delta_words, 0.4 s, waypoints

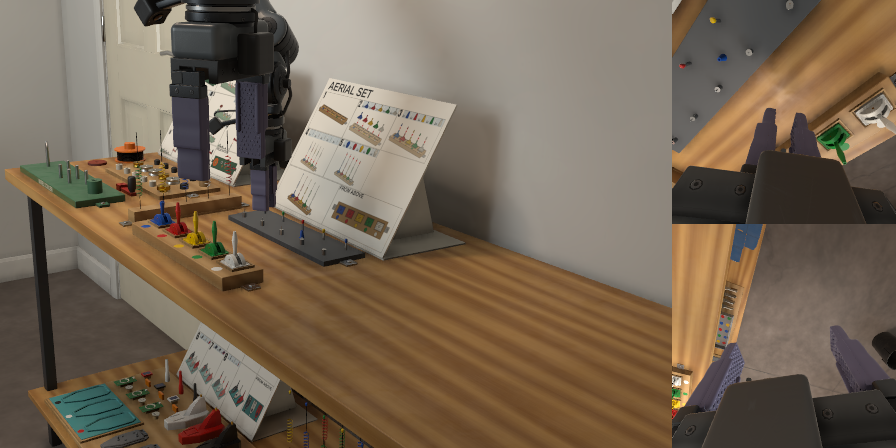R -102 168 784, 0 100 0, -40 0 -92, 94. L -119 390 1433, 0 100 0, -33 0 -94, 19. Base. Camera 1268, 1 29 96, 100 -2 0

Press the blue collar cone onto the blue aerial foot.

R right 0 L right 70 down 40 away 69 ccw 5 B500500500
